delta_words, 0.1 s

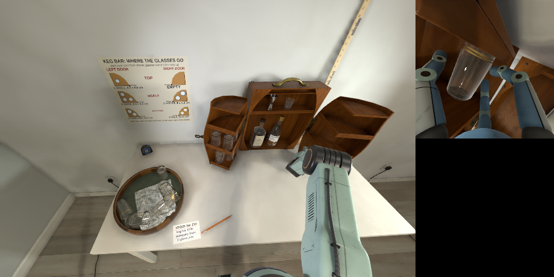R 664 706 620, 71 23 66, -68 -2 74, 63, tips 0 -80 146, 17 10 147, -16 10 147. Base. Head -3 43. Camera 784, 0 68 73, 100 0 0

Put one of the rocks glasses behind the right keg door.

R left 4 near 3 open 1t500499500i500501500m500500500 B500500500
